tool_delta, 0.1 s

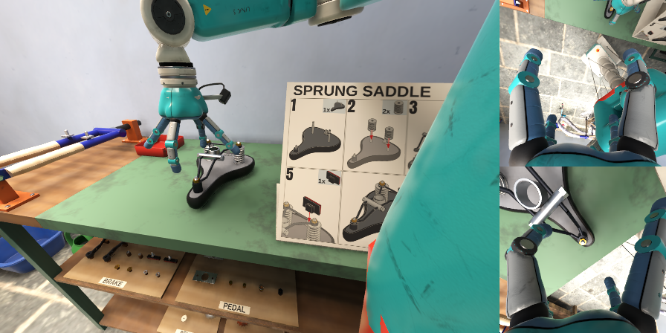R -122 143 321, 0 100 -1, -15 -1 -99, 107, tips 0 -60 124, 96 0 109, 0 60 124, -97 0 108. L -252 -249 142, 0 100 0, 66 0 75, 126, tips 0 73 123, 73 0 123, 0 -73 123, -73 0 123. Base. Head -49 29. Camera 276, 0 48 88, 100 0 0

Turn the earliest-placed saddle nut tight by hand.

R500501503500500456485t500506500i499500500m500489500r501500501 L500500500 B500500500
